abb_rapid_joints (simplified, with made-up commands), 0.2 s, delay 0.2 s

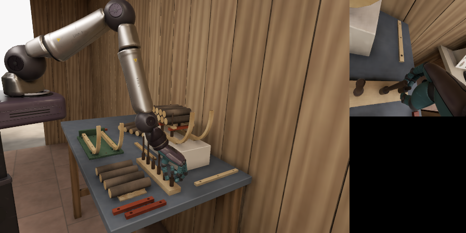R joints 48 63 -10 101 -33 -19 32, 361 -404 55, -6 7 -100, 67 -74 -9, 19, tips 15 31 124, 23 65 125, 6 65 125, -10 40 65, -22 39 59. Torso joints 847. Base. Camera -191 -846 465, 76 61 -24, 63 -77 4
MoveAbsJ [48.4,62.6,-9.9,101.4,-32.8,-18.8,31.7], v10, fine, tool0;
g_MoveTo 19.1;
Set_thumb [15.1,30.6,123.9];
Set_index [23.5,64.6,125.4];
Set_middle [6.3,64.8,125.0];
Set_ring [-9.9,40.2,65.3];
Set_little [-21.6,39.3,58.8];
Set_torso [846.8];
Set_base [0.0,0.0,0.0];

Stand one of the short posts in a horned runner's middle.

MoveAbsJ [48.3,62.9,-10.0,101.2,-32.6,-18.9,31.6], v10, fine, tool0;
g_MoveTo 24.2;
Set_thumb [14.5,27.2,124.7];
Set_index [23.5,66.5,125.8];
Set_middle [6.3,66.4,125.4];
Set_ring [-10.1,40.2,65.6];
Set_little [-21.0,39.7,58.9];
